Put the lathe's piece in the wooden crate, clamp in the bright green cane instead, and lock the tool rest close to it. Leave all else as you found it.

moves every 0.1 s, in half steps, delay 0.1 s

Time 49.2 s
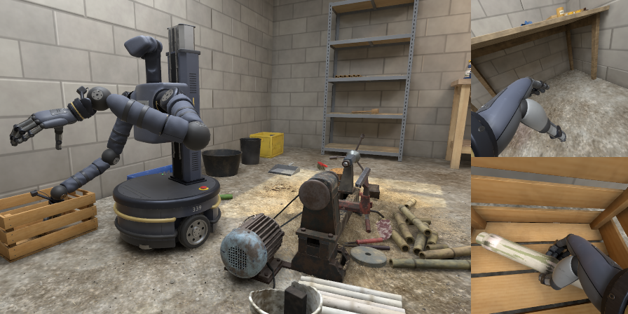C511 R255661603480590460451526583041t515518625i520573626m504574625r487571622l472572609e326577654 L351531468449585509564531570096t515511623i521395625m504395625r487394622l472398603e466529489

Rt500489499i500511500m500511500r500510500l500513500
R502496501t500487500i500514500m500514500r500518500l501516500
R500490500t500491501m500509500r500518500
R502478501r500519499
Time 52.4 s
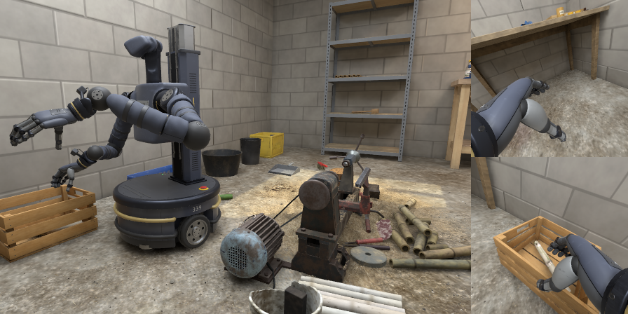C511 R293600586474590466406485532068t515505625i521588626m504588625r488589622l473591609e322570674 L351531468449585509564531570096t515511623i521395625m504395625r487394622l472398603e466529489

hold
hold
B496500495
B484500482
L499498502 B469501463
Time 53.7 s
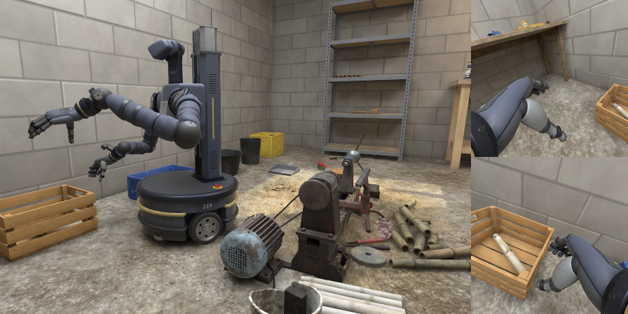C511 R313600632466590473417485553068t515505625i521588626m504588625r488589622l473591609e363570711 L341531504452585521579531553096t515511623i521395625m504395625r487394622l472398603e457529497

B469501476
L499498502 B458502467
R501498503 B449502459
B442503454
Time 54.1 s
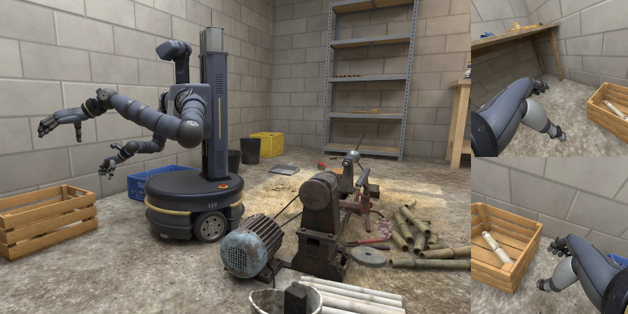C511 R324600645465590476420485559068t515505625i521588626m504588625r488589622l473591609e379570721 L343531515454585524582531547096t515511623i521395625m504395625r487394622l472398603e459529501

B438503450
L499498502 B435503448
B435503449
B438503450
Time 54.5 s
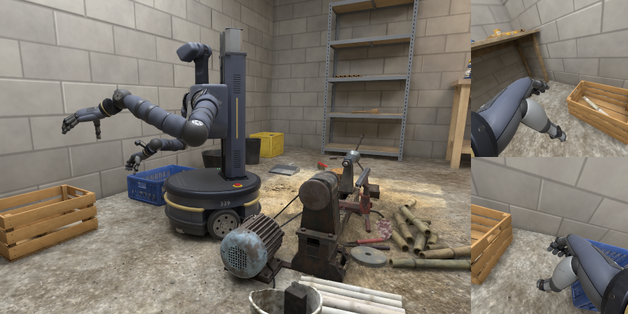C511 R351600673461590481430485570068t515505625i521588626m504588625r488589622l473591609e417570739 L351531542458585531589531534096t515511623i521395625m504395625r487394622l472398603e463529510

B443503454
B450502460
L501502498 B459502468
B470501476
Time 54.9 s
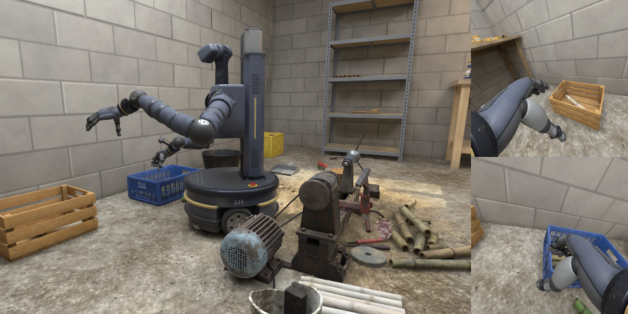C511 R381600695459590487441485579068t515505625i521588626m504588625r488589622l473591609e455570751 L362531565463585536592531521096t515511623i521395625m504395625r487394622l472398603e468529517

R498502499 B481501486
L499500497 B492501494
R499500497 B495501490
B489501475
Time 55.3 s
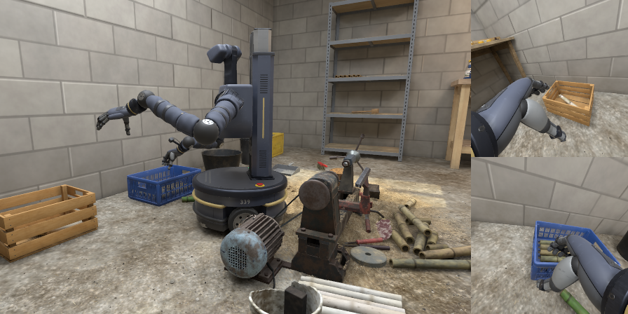C511 R392600701458590489445485582068t515505625i521588626m504588625r488589622l473591609e469570754 L367531572464585538593531517096t515511623i521395625m504395625r487394622l472398603e471529520

R502500501 L501500503 B479502458
B472502447
R501500503 L501500503 B467502441
B464503436
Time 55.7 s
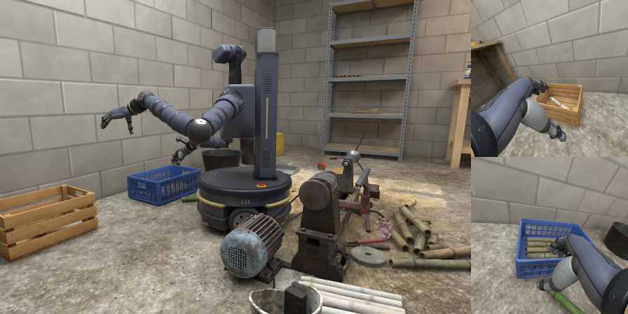C511 R407600714458590494455485588068t515505625i521588626m504588625r488589622l473591609e489570758 L366531589469585542595531506096t515511623i521395625m504395625r487394622l472398603e464529525

L501498503 B463503432
B464503434
B467502440
B472502449
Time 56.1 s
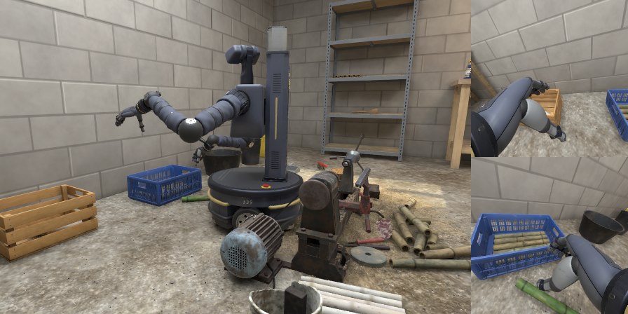C511 R437600733457590503473485595068t515505625i521588626m504588625r488589622l473590609e527570758 L372531619479585548594531486096t515511623i521395625m504395625r487394622l472398603e454530536

L499500497 B479501461
B487501476
R498500499 B495501490
L499502497
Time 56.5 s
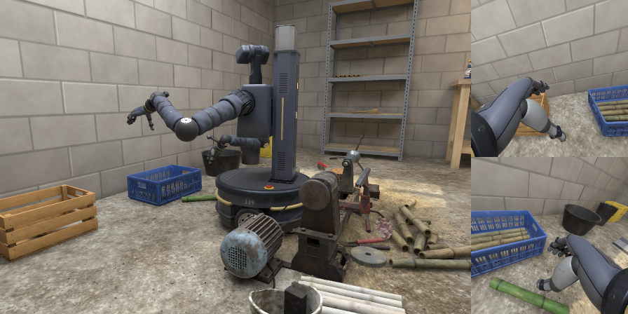C511 R457600741458590508485485598068t515505625i521588626m504588625r488589622l473590609e549570755 L379531635484585550592531475096t515511623i521395625m504395625r487394622l472398603e450529543

R498500499
hold
hold
hold
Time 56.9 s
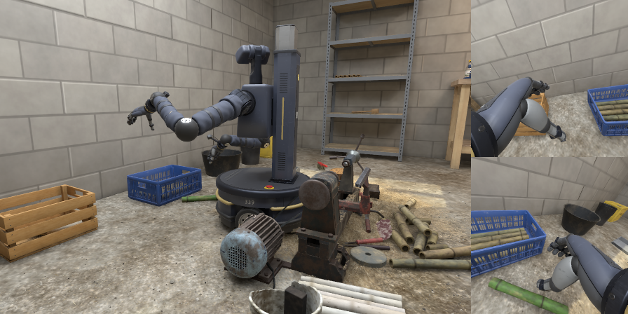C511 R457600741458590508485485598068t515505625i521588626m504588625r488589622l473590609e549570755 L379531635485585550592531475096t515511623i521395625m504395625r487394622l472398603e450529543

hold
hold
hold
hold
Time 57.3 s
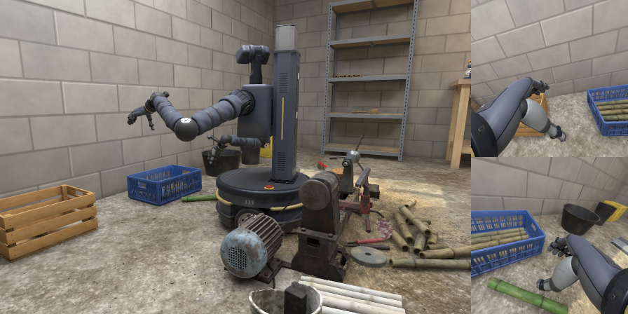C511 R458600741458590508486485598068t515505625i521588626m504588625r488589622l473591609e550570755 L379531636485585550592531475096t515511623i521395625m504395625r487394622l472398603e450529543

R498514499t500491500i500509500m500509500r500509500l500508497 B500500500
R496532496t500490500i500510500m500511500r500510500l500508496
R493556492500498500500m500508500
R489578490
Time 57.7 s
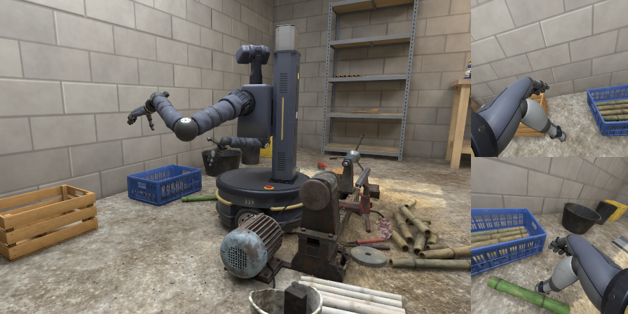C511 R457605740458590508486485598085t515497625i521597626m504597626r488598622l473596607e550571754 L379531636485585550592531475096t515511623i521395625m504395625r487394622l472398603e450529543

R487594489500498500500e495516478
R487598487e489516477
R487594487500498500500e487516473
R488586488e487516471
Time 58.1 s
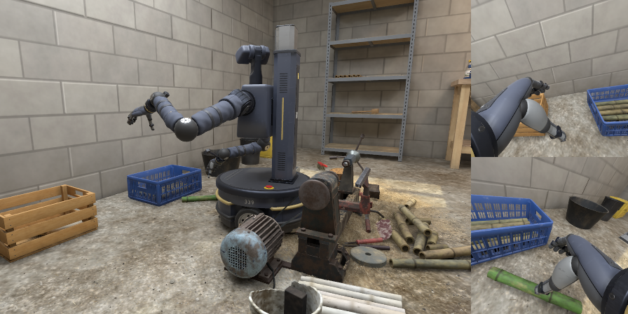C511 R454625738458590508484484598088t515495624i521598626m504598626r488599622l473595607e549574749 L379531636485585550592531475096t515511623i521395625m504395625r487394622l472398603e450529543

R490564493
R494542495
R498518499
R501506498500498500500
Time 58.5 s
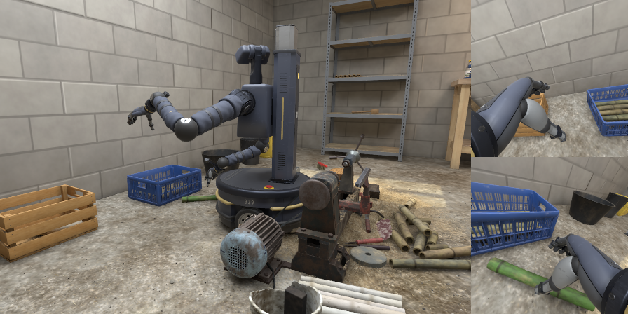C511 R452637736458590507484484597088t515495624i521598626m504598626r488599622l473595607e546577743 L379531636485585550592531475096t515511623i521395625m504395625r487394622l472398603e450529543

hold
R500500500500500500500
R500500500t500504500i500497500m500496500r500496500l499495502
R500512500i500496500l499494502
R500530500t500504500i500496500m500496500r500495500l499494502
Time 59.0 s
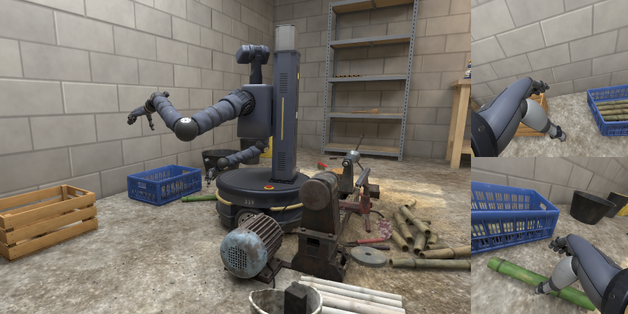C511 R452638736458590507483484597086t515496625i521597626m504597626r488598622l473593608e546577743 L379531636485585550592531475096t515511623i521395625m504395625r487394622l472398603e450529543

R501554498t500504500i500496500m500495500r500495500l499497500
R503574499t500504500i500496500r500495500l499500499e486510479
R502582496t500504500i500496500m500495500r500495500l499502499e478512476
R501578498t500504500i500496500m500495500r500495500l499503498e478512473
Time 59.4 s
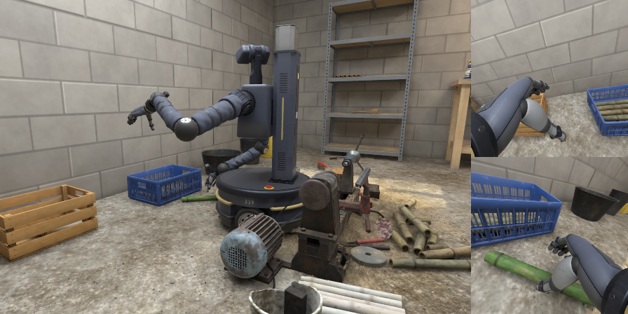C511 R452649736458590507483484597074t515502625i521591626m504591626r488591622l473583611e544579740 L379531636485585550592531475096t515511623i521395625m504395625r487394622l472398603e450529543

R501564498t500504500i500496500m500495500r500495500l499503498e479510474
R501546498t500504500i500496500m500495500r500495500l499504498
R500528500t500504500i500496500m500495500r500495500l499508498
R500518500t500504500i500496500m500495500r500495500
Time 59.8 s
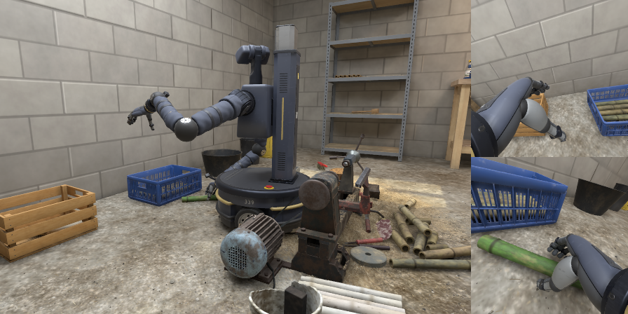C511 R453663736457590507483484597064t515507625i521586626m504585626r488585622l473583611e540581734 L379531636485585550592531475096t515511623i521395625m504395625r487394622l472398603e449529543

Rt500504500i500496500m500495500r500495500
Rt500504500i500495500m500495500r500495500
Rt500504500i500495500m500494500r500495500
Rt500504500i500495500m500494500r500495500
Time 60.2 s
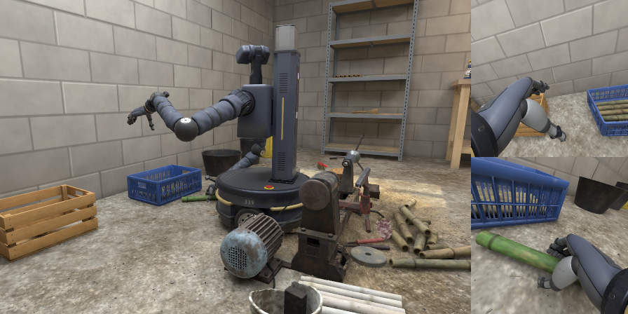C511 R452665735457590507483484597053t515512625i521581626m504579626r488578622l472590609e539582733 L379531636485585550592531475096t515511623i521395625m504395625r487394622l472398603e450529543

Rt500504500i500495500m500494500r500495500
Rt500504500i500494500m500494500r500495500
Rt500504500i500494500m500494500r500495500
Rt500504500i500494500m500494500r500495500
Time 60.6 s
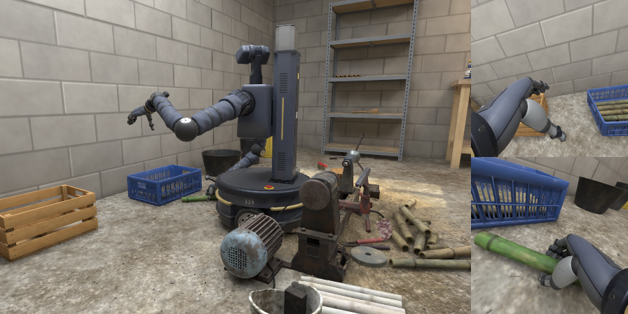C511 R453665736458590507483484597041t515516625i521574626m504571626r488572622l472591609e539582733 L379531636485585550592531475096t515511623i521395625m504395625r487394622l472398603e450529543

Rt500499500i500494500m500499500r500495500
Ri500494500r500495500
Rt501510499i500495499m500496499r500494500
Rt502528493i499489496m500492497r500496500l500499500
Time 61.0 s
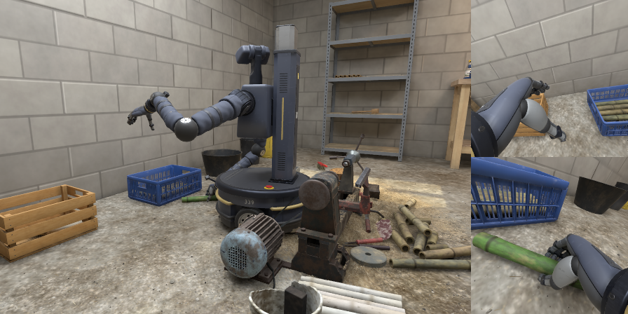C511 R453665736458590507483484597037t515516625i521568626m504568626r488566622l472591609e539582733 L379531636485585550592531475096t515511623i521395625m504395625r487394622l472398603e450529543

Rt504543485i499482493m500488495r500495498l500498501
Rt504545482i499479492m501488495r500492497l500498501
Ri499476492m501486495l500497501
Rr501494498l500499500
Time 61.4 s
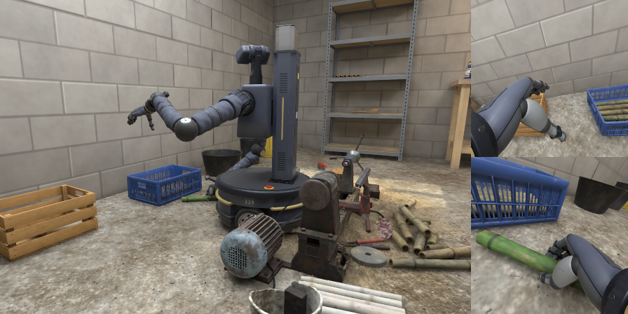C511 R453665736458590507483484597032t516520624i521568625m504566625r487564622l472589609e539582733 L379531636485585550592531475096t515511623i521395625m504395625r487394622l472398603e450529543

Ri500476491r501494498
Rt502542483i500475491
R500498500
hold
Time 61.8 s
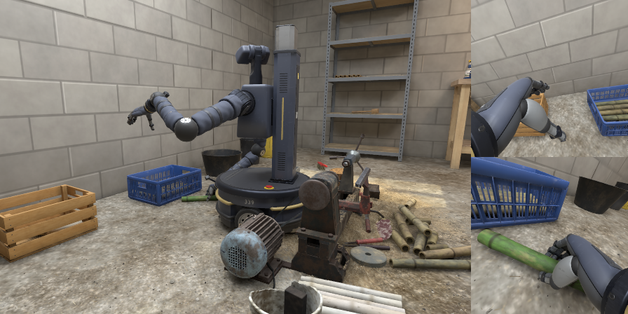C511 R453665736458590507483484597032t517521624i521568626m504566626r488564622l473585610e539582733 L379531636485585550592531475096t515511623i521395625m504395625r487394622l472398603e450529543

hold
hold
R500490500 L503500486503498499500
R500478500t500542483 L504502469503496499500
R499458502 L506504443505494498500
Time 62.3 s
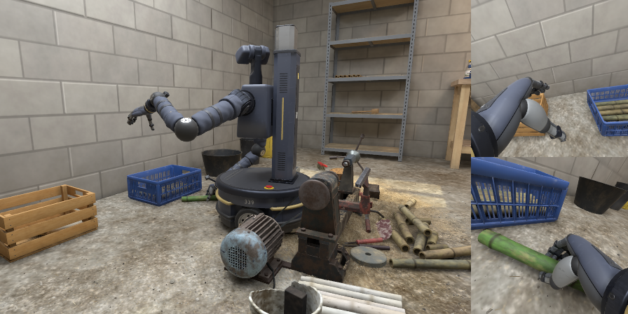C511 R453664735458590507483484597032t517521624i520568626m504566625r488564622l473585611e539582733 L379531635485585550592531475096t515511623i521395625m504395625r487394622l472398603e450529542

R499442502 L510506422509492496500
R499432502500498500500 L511504414511492496500
R500430500e518486531 L511504420509492496500
R500428500499496502500e517484533 L511504425509492496500e563330473
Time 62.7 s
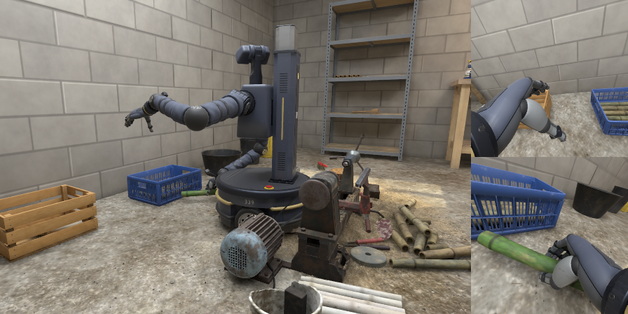C511 R452653736458590507483484597032t516521624i520568626m504566626r488564622l473585611e544580738 L380532620484582554594530482096t515511623i521395625m504395625r487394622l472398603e464513529

R500422500501492503500e520482537 L511504423509492496500
R502420501501488503500e522478540 L509502415508492497500e554406500
R504420500501482503500e522472545 L508504417508492497500e551466492
R505420498501476503500e524468550 L506504420508490497500
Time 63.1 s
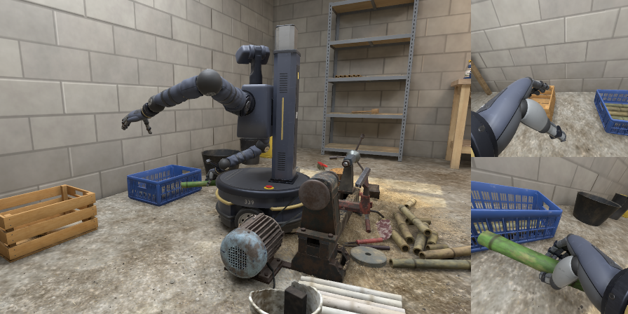C511 R453637736456590505478484596032t516521624i520568626m504566626r488564622l473585610e548576746 L383533603483579558595528489096t515511623i521395625m504395625r487394622l472398603e476483526

R504420496502474505500e523464552 L509506424509492496500
R504414497502470505500e523454558 L513512419510492494500
R505404498502468505500t500542483r501493498e522444564 L515518416512490495500
R503402490501464507500e517444560 L519532413514486494500
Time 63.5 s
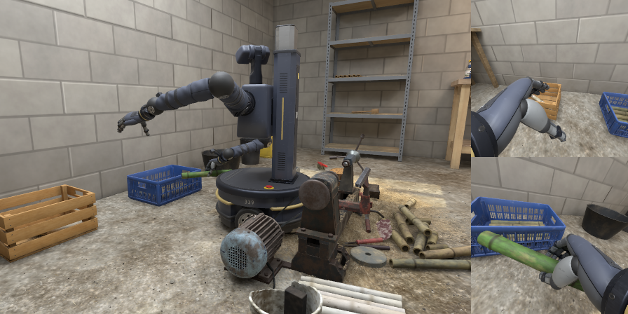C511 R454619735454589497460482590032t516521624i520568626m504566626r488564622l473585610e553568757 L384535586481576563597526498096t515511623i521395625m504395625r487394622l472398603e487488522

R496406476501462507500e508448551 L523546413520482492500
R486416455502462505500e492464534 L526556417522480491500e554556491
R477428437502464505500e476484517 L527564418523478489500e554568495
R470438425499464506500e463500506 L530568421523478489500e554576500
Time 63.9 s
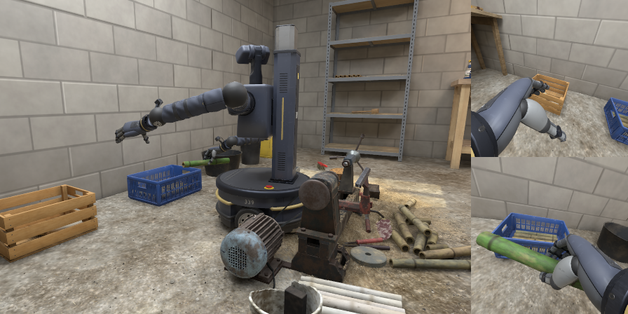C511 R453599729452587485438479575032t515521624i520568626m504567626r488565622l473585610e554558768 L389543567476567570597520514096t515511623i521395625m504395625r487394622l472398603e499498519

R465440418501462507500e453508499 L532566427521478488500e551572505
R465442413501462507500e445510495 L522544451515486492500
R464442415501462507500
R466442416502462505500 L501502498
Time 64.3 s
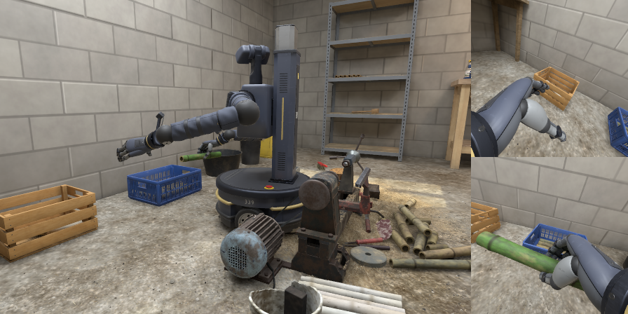C511 R446586711454585473421475555032t515521624i520568626m504567626r488565622l473585610e545559768 L394555553470558576595510530096t515511623i521395625m504395625r487394622l472398603e509512520

R466442416502464505500
R464442415499464506500e419496489
R464442415499462506500e414488489
R464442415501462507500t500542483i500476491e411484485
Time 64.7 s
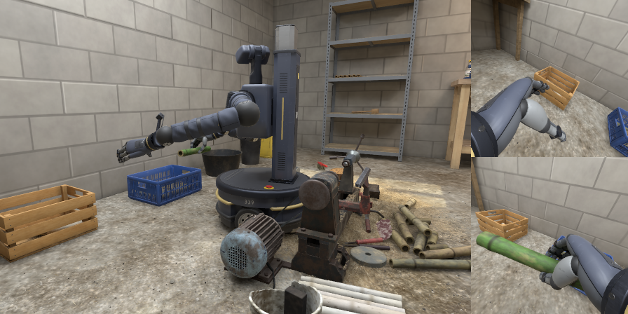C511 R438574692460583462410471532032t515521624i520568626m504567626r488565622l473585610e529560765 L394556553470558576595509530096t515511623i521395625m504395625r487394622l472398603e509513520

R464442415502464505500e411480482
R464442415502464505500e409472477
R464442415501462507500e412466474
R467444419501464507500e417462474
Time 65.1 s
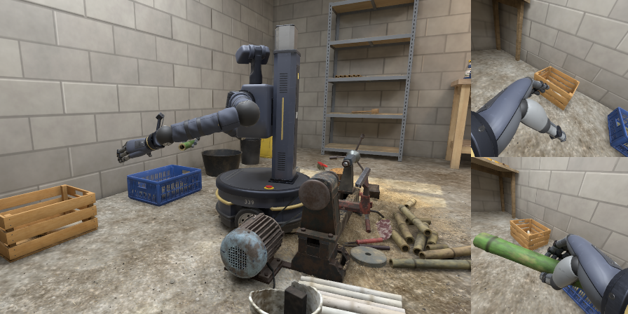C511 R430561673468582453406467505032t514520624i522567625m504567626r488565622l473585610e509555761 L394556553470558576595509530096t515511623i521395625m504395625r487394622l472398603e509512520

R468448426500468504500
R475460443500476504500
R483472462498484504500
R492484480499492502500
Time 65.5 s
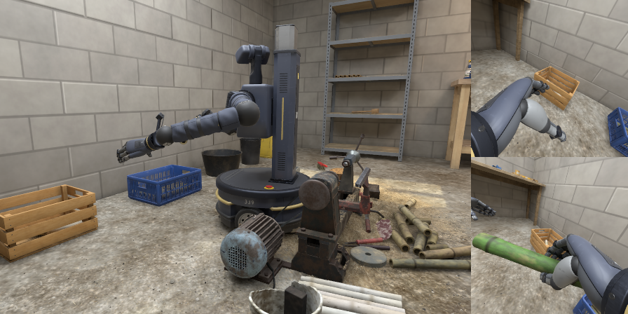C511 R424551657477582447409463482032t513520624i522567625m504567626r488565622l473586610e493547755 L394556553470558576595509530096t515511623i521395625m504395625r487394622l472398603e509512520

hold
hold
R499500502
Rt503542483i498478492r500491497 L500500500500498500500
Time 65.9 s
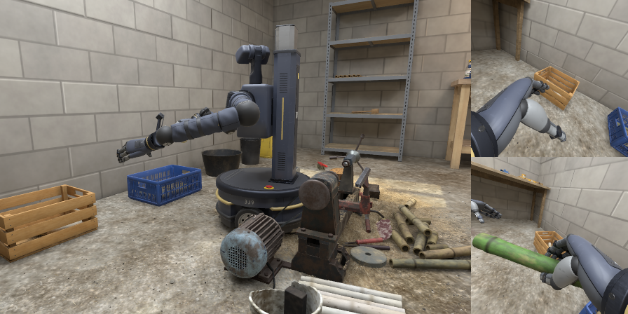C511 R423549654479581446410462479032t513520624i522567625m504567626r488565622l473586610e490546754 L394556553470558576595509530096t515511623i521395625m504395625r487394622l472398603e509512520

B506500507
B520500520
L501500498 B535501536
R498502499 B547502548
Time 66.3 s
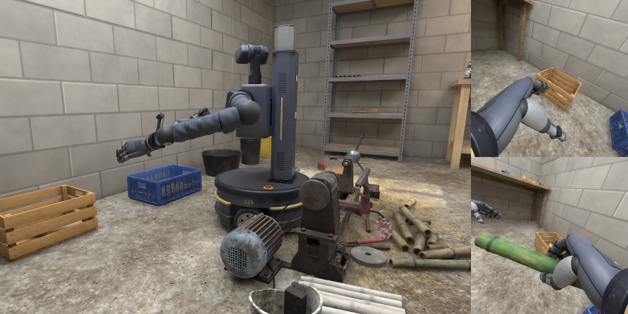C511 R420549653480581445410462477032t514520624i520567625m504566626r487565622l472586610e484546754 L394555550467558575594510533096t515511623i521395625m504395625r487394622l472398603e509512520

R501500498500498500500 L501500498 B554503555
L501502498 B556503556
B551502552
R500498500 B542502542
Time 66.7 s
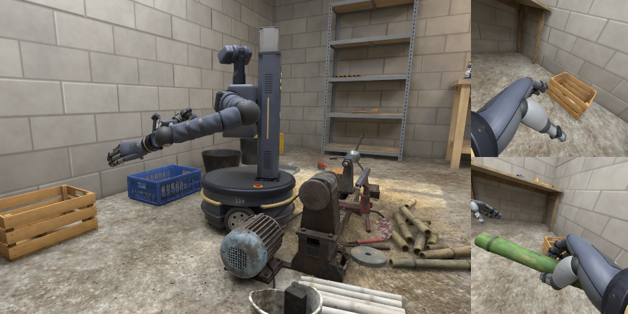C511 R399549640489581443415462462032t514520624i520567625m504566626r487565622l472586610e447546750 L390556534456558568587509548096t515511623i521395625m504395625r487394622l472398603e509512524

R500498500500500500500 B528501529
L499498502 B512500513
R503496504 L498496504 B500500506
B494500513
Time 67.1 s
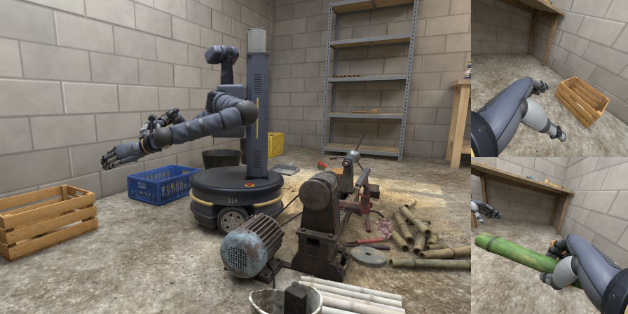C511 R388549631495581442419463455032t514520624i520567625m504567626r487565622l472586610e425546746 L389556525450558564583509556096t515511623i521395625m504395625r487394622l472398603e508512526

B490500525
R501498498 L504500497 B486500536
B482499545
R501498498 B479499553
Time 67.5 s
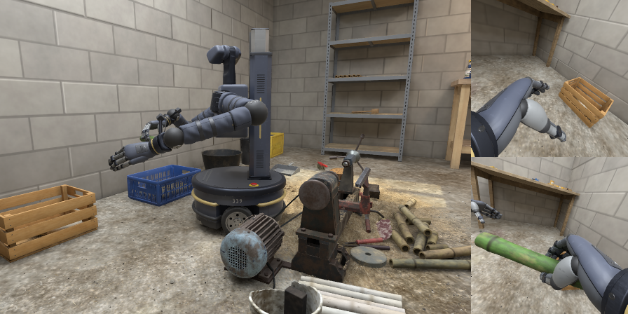C511 R394549624498581442422462450032t514520624i520567625m504566626r487565622l472586610e424546741 L400556519446558561579509560096t515511623i521395625m504395625r487394622l472398603e520512526

B476499559
B473499565
L503498499 B470498572
B469498577
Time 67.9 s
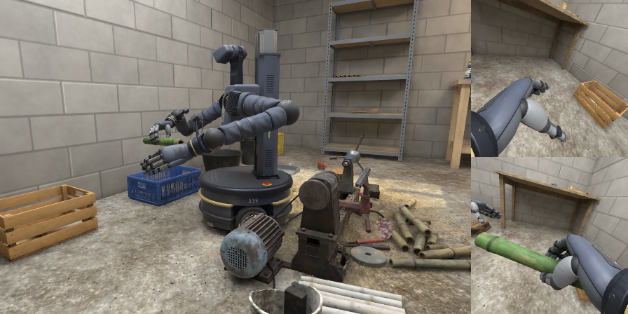C511 R411549606508581442432462437032t514520624i520567625m504566626r487565622l472587610e421546726 L435556504437558551568509573096t515511623i521395625m504395625r487394622l472398603e552512531

B468498580
R500500500 B467497581
B464497585
B462497588
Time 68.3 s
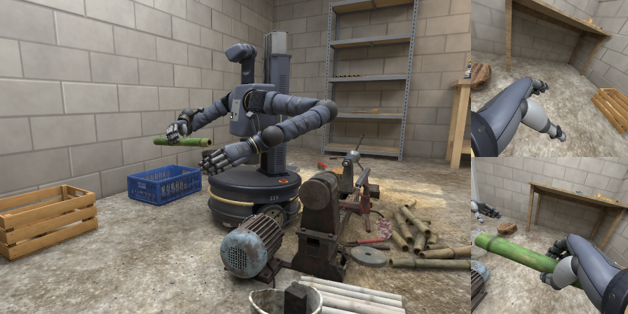C511 R439545589519581444448460425032t514520624i520567625m504566626r487565622l472587610e421546707 L486551495426557535550512586096t515511623i521395625m504395625r487394622l472398603e591512545

B467497581
B470497576
B470497571
Rt504542483i500477492r501491496 B473498564
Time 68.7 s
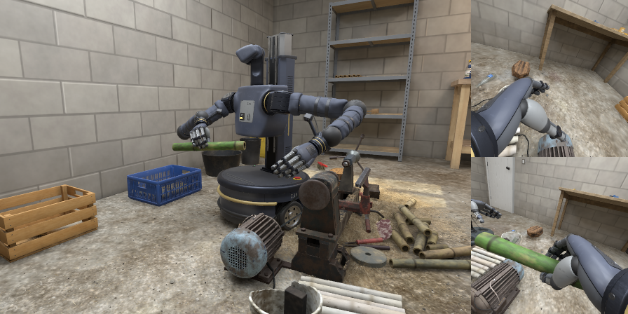C511 R472549574534581452468462413032t514520624i520567625m504566626r487565622l472587610e426546685 L542554495420558516527510596096t515511623i521395625m504395625r487394622l472398603e632512572

B477498557
R499496502 L497498501 B480498550
Rr501493497 B483498543
R497498501 B486498532
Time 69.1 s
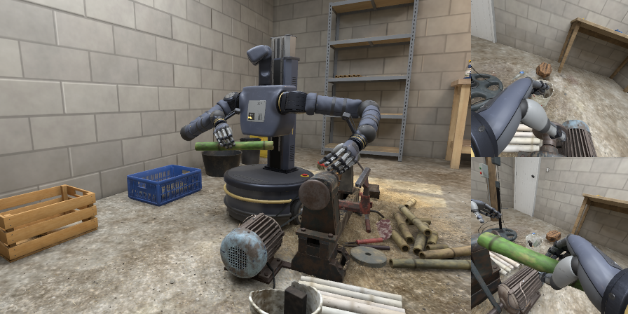C511 R498549570542581459484462409032t515520624i520567625m504566625r487564621l472587610e433546671 L581555504419558502509510599096t515511623i521395625m504395625r487394622l472398603e656512597

L496500498 B490499523
L496500498 B494499513
R497500501 L496500498 B498499506
B500499507
